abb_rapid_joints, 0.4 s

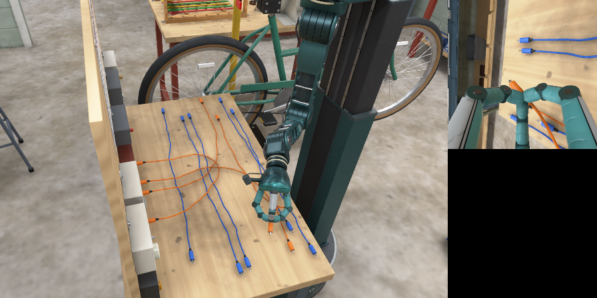R joints -41 -7 119 28 -35 156, 374 334 89, 33 55 -77, -45 -62 -64, 1, tips 0 -6 134, 9 5 136, -10 5 136. Torso joints 726. Base. Camera 796 858 938, -33 -67 -66, -91 41 5
MoveAbsJ [-41.0,-7.4,118.7,28.1,-35.0,156.0], vmax, fine, tool0;
g_MoveTo 1.3;
Set_thumb [0.0,-6.0,134.2];
Set_index [8.6,5.0,136.2];
Set_middle [-9.5,5.5,136.2];
Set_torso [726.2];
Set_base [0.0,0.0,0.0];

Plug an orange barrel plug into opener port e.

MoveAbsJ [-26.8,-14.8,124.7,32.6,-31.8,154.5], vmax, fine, tool0;
g_MoveTo 0.0;
Set_thumb [0.0,-0.5,130.2];
Set_index [-4.4,-2.0,126.2];
Set_middle [3.5,-1.5,126.1];
